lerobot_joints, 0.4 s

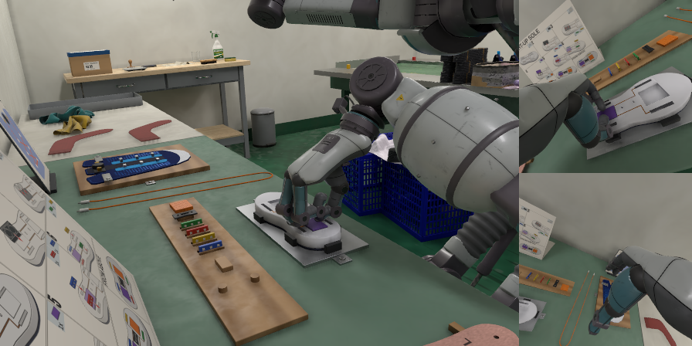R joints 126 48 -56 118 -105 107 -119, 654 -171 439, 0 0 -100, 100 0 0, 119, tips 21 -14 152, 30 130 154, 6 130 155. L joints 64 45 -49 140 18 -107 76, 563 151 28, 4 0 -100, -96 -28 -4, 2, tips 24 -43 130, 27 -75 132, 9 -55 92. Torso joints 377. Camera 795 776 351, -21 -92 -32, -97 24 -7
{"right_j1.pos": 125.8, "right_j2.pos": 48.3, "right_j3.pos": -56.1, "right_j4.pos": 118.1, "right_j5.pos": -105.3, "right_j6.pos": 106.6, "right_j7.pos": -118.8, "right_grip.pos": 100, "right_thumb_x.pos": 21.3, "right_thumb_y.pos": -13.6, "right_thumb_z.pos": 151.9, "right_index_x.pos": 30.0, "right_index_y.pos": 129.6, "right_index_z.pos": 153.6, "right_middle_x.pos": 5.7, "right_middle_y.pos": 130.3, "right_middle_z.pos": 154.5, "left_j1.pos": 63.7, "left_j2.pos": 44.9, "left_j3.pos": -49.2, "left_j4.pos": 139.9, "left_j5.pos": 18.2, "left_j6.pos": -107.1, "left_j7.pos": 75.7, "left_grip.pos": 2, "left_thumb_x.pos": 24.4, "left_thumb_y.pos": -42.6, "left_thumb_z.pos": 129.8, "left_index_x.pos": 27.0, "left_index_y.pos": -75.5, "left_index_z.pos": 132.2, "left_middle_x.pos": 8.8, "left_middle_y.pos": -54.7, "left_middle_z.pos": 91.8, "t1.pos": 376.7}

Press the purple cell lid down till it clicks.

{"right_j1.pos": 125.7, "right_j2.pos": 48.3, "right_j3.pos": -56.1, "right_j4.pos": 118.0, "right_j5.pos": -105.3, "right_j6.pos": 106.5, "right_j7.pos": -118.8, "right_grip.pos": 100, "right_thumb_x.pos": 21.2, "right_thumb_y.pos": -13.5, "right_thumb_z.pos": 151.9, "right_index_x.pos": 30.0, "right_index_y.pos": 129.5, "right_index_z.pos": 153.6, "right_middle_x.pos": 5.7, "right_middle_y.pos": 130.2, "right_middle_z.pos": 154.5, "left_j1.pos": 66.1, "left_j2.pos": 43.3, "left_j3.pos": -47.8, "left_j4.pos": 139.6, "left_j5.pos": 20.5, "left_j6.pos": -110.0, "left_j7.pos": 74.3, "left_grip.pos": 24, "left_thumb_x.pos": 24.2, "left_thumb_y.pos": -25.1, "left_thumb_z.pos": 132.9, "left_index_x.pos": 24.7, "left_index_y.pos": -89.6, "left_index_z.pos": 135.0, "left_middle_x.pos": 8.8, "left_middle_y.pos": -54.7, "left_middle_z.pos": 91.7, "t1.pos": 377.1}
